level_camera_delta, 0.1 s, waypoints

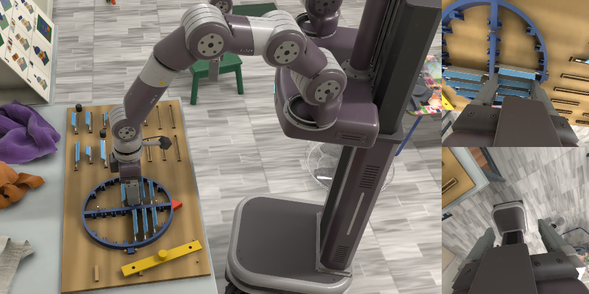R 38 984 1316, 0 100 0, 14 0 99, 94. L -164 1032 870, 1 100 0, -17 0 99, 69. Base. Camera 1072, 4 71 70, 100 -5 0

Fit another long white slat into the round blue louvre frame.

R501500501500500500500 L501500500500500499510 B500500499
